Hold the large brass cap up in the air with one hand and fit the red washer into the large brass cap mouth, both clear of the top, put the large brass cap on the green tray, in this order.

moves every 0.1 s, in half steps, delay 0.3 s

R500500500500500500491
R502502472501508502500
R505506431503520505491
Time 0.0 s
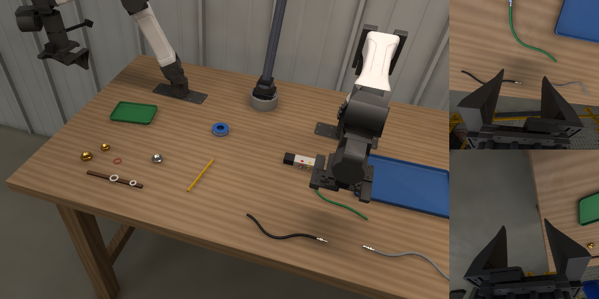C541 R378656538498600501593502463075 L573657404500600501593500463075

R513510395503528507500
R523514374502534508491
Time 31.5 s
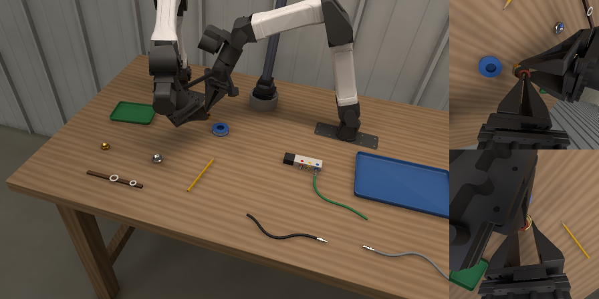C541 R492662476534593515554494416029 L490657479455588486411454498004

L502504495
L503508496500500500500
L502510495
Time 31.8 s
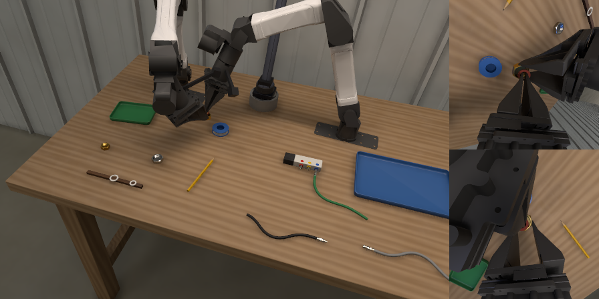C541 R492662476534593515554494416029 L490657479455588486411454497004

L500508500501500497500
L503506501
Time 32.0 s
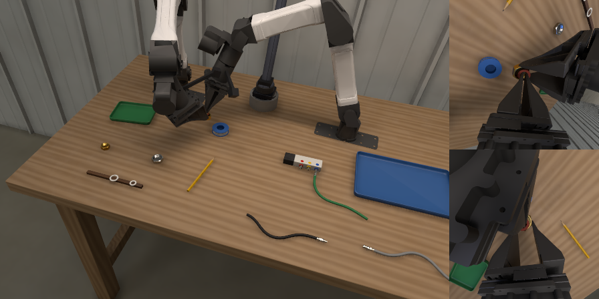C541 R492662476534593515554494416029 L490658479455588485411454497004

L506504499500498500500
L510502498
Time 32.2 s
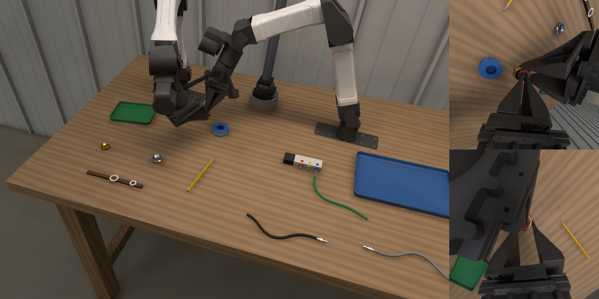C541 R492662476534593515554494416029 L490659479455588486411454497004

L513502499501498502500
L511502499
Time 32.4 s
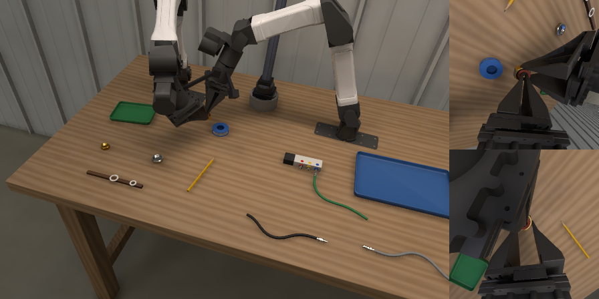C541 R492662476534593515554494416029 L490659479455588486411455498004

L507506497501498497500
L505512496501498493500
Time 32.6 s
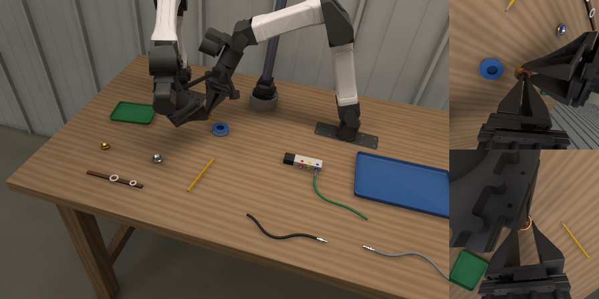C541 R492662476535593515554494416029 L490659479455588486411454497004

L504514498499498489500
L501518497501498484500
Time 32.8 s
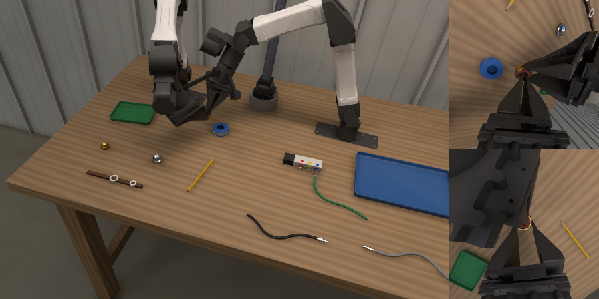C541 R492662476535593515554494416029 L491659479454588486412453497004

L498520496503496479500
L501518497502496481500
